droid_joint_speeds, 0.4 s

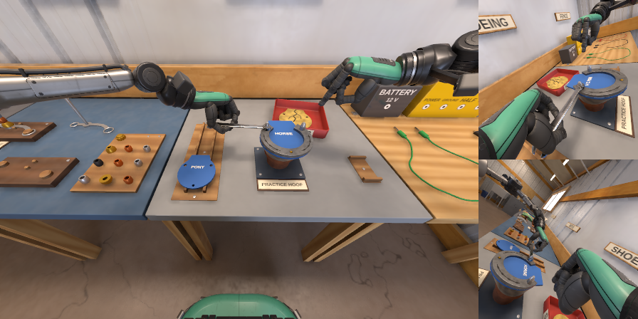R joints 107 72 -87 93 152 -55 -67, 552 -210 185, 19 52 -84, 27 79 55, 0, tips 21 44 80, 17 47 124, 6 44 74, -10 40 67, -22 39 60. L joints 118 47 -107 101 119 -32 1, 549 20 103, -11 -39 -91, -71 68 -20, 0, tips 20 -39 106, 20 -48 107, 7 -45 63, -10 -43 56, -22 -42 51. Torso joints 171. Base. Head 0 34. Camera 179 -1 373, 68 0 -73, 0 -100 0

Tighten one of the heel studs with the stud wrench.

[0.00, 0.00, 0.00, -0.01, 0.00, 0.00, -0.01, 1.00, 0.000, 0.000, 0.000, 0.000, 0.000, 0.000, 0.000, 0.000, 0.000, 0.000, 0.000, 0.000, 0.000, 0.000, 0.000, -0.22, -0.16, 0.27, -0.35, 0.27, -0.33, -0.53, 1.00, -0.005, 0.016, 0.012, -0.005, -0.014, 0.011, 0.000, -0.002, -0.008, 0.000, -0.002, -0.005, -0.001, -0.002, -0.005, 0.000, 0.000, 0.000, 0.000, 0.00, 0.00]
